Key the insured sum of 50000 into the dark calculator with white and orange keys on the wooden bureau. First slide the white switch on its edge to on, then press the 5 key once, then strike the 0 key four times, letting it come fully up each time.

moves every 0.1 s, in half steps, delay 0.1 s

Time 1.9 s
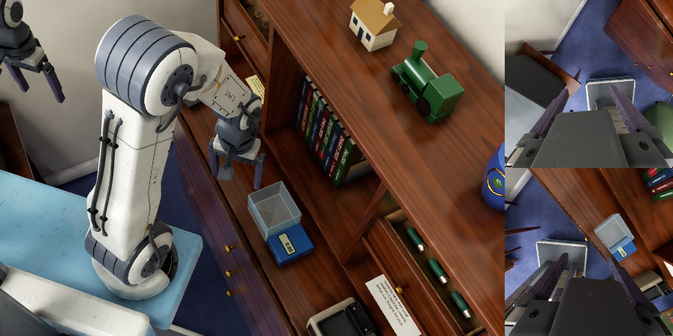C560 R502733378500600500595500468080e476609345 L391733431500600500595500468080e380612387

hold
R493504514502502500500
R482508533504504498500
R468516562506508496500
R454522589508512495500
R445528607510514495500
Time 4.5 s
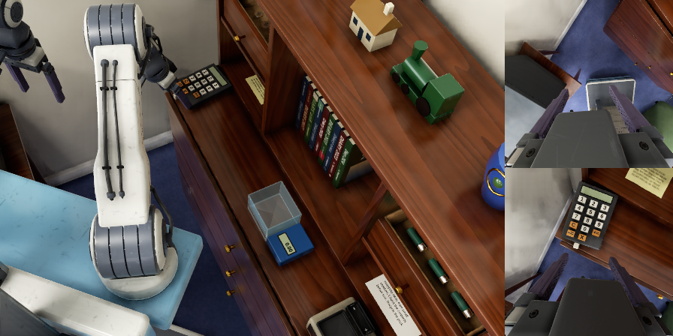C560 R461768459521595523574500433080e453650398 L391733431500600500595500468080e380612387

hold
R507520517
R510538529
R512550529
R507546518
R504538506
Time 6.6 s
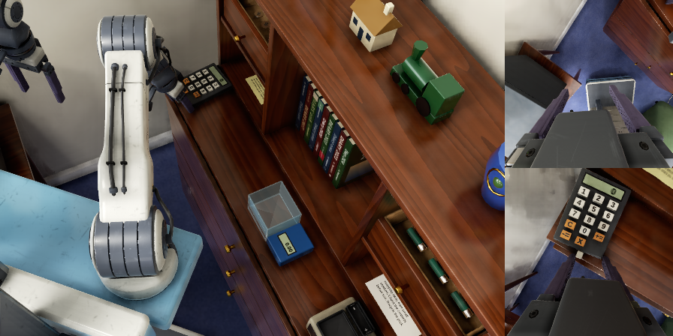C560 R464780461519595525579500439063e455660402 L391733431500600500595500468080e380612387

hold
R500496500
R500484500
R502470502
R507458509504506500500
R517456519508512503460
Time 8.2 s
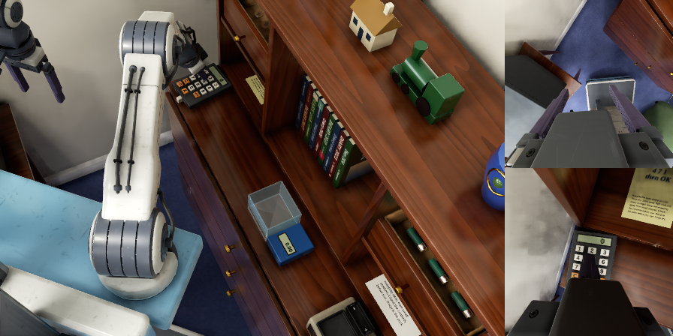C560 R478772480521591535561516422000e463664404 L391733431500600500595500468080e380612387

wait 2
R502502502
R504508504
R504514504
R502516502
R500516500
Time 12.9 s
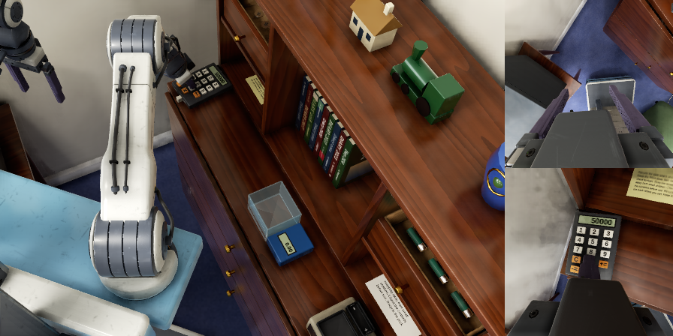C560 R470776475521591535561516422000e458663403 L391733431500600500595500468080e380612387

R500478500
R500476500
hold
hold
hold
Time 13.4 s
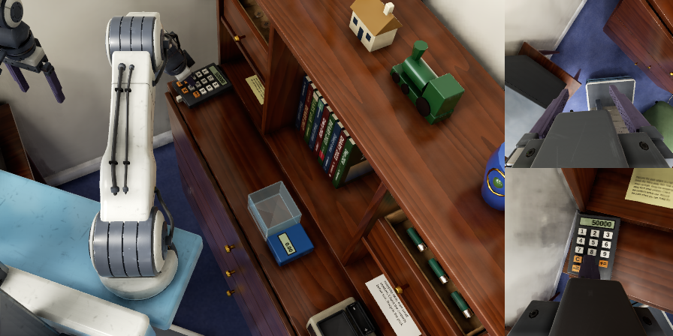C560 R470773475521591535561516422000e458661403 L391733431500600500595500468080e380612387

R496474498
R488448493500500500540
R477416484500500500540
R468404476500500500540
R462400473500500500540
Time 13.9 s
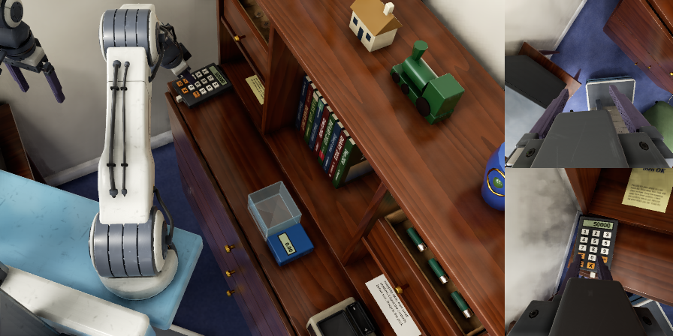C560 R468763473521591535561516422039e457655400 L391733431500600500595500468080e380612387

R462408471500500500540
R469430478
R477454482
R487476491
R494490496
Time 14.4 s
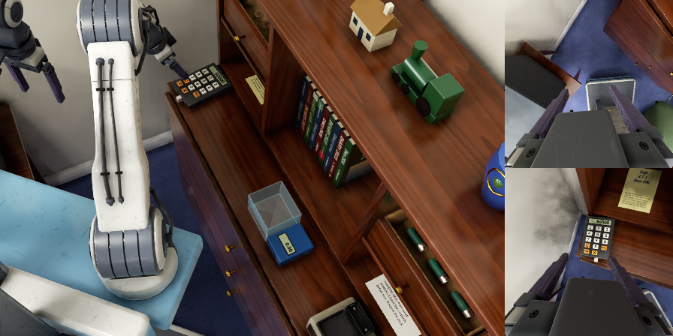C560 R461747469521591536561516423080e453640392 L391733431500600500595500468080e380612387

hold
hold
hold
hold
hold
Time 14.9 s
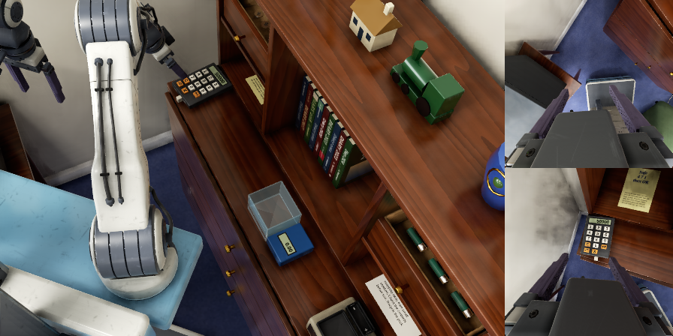C560 R461747468521591535561516423080e453639392 L391733431500600500595500468080e380612387

hold
hold
hold
hold
hold
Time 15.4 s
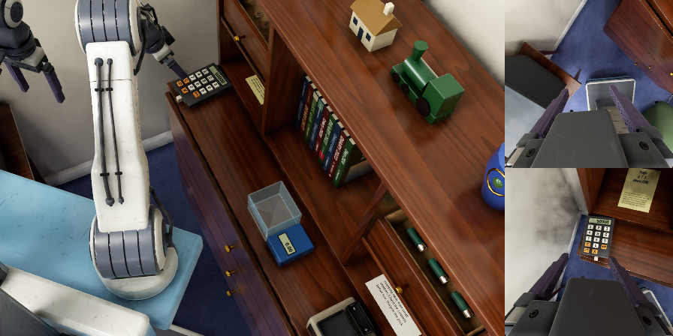C560 R461747468521591535561516423080e453639392 L391733431500600500595500468080e380612387

done
